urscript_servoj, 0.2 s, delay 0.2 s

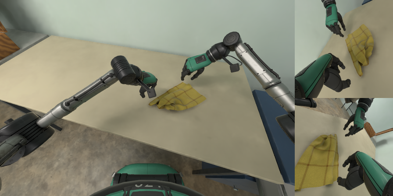R joints 58 42 -39 79 91 -84 -79, 564 -211 853, 17 3 -99, -11 99 1, 21, tips 15 22 124, 15 73 126, 6 43 75, -10 40 66, -22 39 60. L joints 51 29 -54 116 38 -79 17, 470 -1 851, 6 7 -100, -71 71 1, 22, tips 15 -21 124, 15 -72 125, 6 -43 75, -10 -40 66, -22 -39 59. Torso joints 215. Base. Head 0 45. Camera 148 0 1254, 58 0 -81, 0 -100 0
servoj([1.0046, 0.7346, -0.6743, 1.3724, 1.5871, -1.4633, -1.3709]) # right
rq_move(199) # right
set_thumb([0.015, 0.022, 0.124]) # right
set_index([0.015, 0.073, 0.126]) # right
set_middle([0.006, 0.043, 0.075]) # right
set_ring([-0.010, 0.040, 0.066]) # right
set_little([-0.022, 0.039, 0.060]) # right
servoj([0.8876, 0.5133, -0.9415, 2.0190, 0.6568, -1.3724, 0.3027]) # left
rq_move(197) # left
set_thumb([0.015, -0.021, 0.124]) # left
set_index([0.015, -0.072, 0.125]) # left
set_middle([0.006, -0.043, 0.075]) # left
set_ring([-0.010, -0.040, 0.066]) # left
set_little([-0.022, -0.039, 0.059]) # left
set_torso([0.215])
set_base([0.000, 0.000, 0.0000])
set_head([0.0013, 0.7862])

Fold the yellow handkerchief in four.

servoj([1.0769, 0.6285, -0.7193, 1.1863, 1.6079, -1.5891, -1.6962]) # right
rq_move(198) # right
set_thumb([0.015, 0.022, 0.125]) # right
set_index([0.016, 0.072, 0.125]) # right
set_ring([-0.010, 0.040, 0.067]) # right
set_little([-0.021, 0.040, 0.060]) # right
servoj([0.8782, 0.4609, -1.0000, 1.9880, 0.5833, -1.3485, 0.3066]) # left
set_little([-0.021, -0.039, 0.059]) # left
set_base([0.000, 0.000, 0.0003])
